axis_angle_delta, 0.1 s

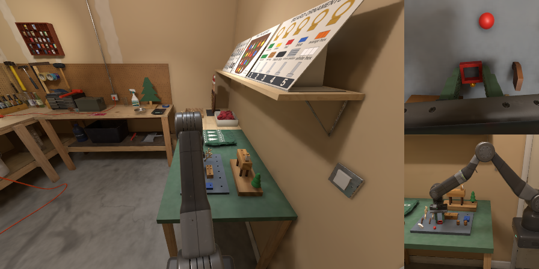R 677 13 33, 0 0 -100, 99 16 0, 33. Base. Camera -76 -1 693, 88 -2 -47, -2 -100 0

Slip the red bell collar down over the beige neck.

position: 0.0 -0.1 0.5; gripper: 0.0
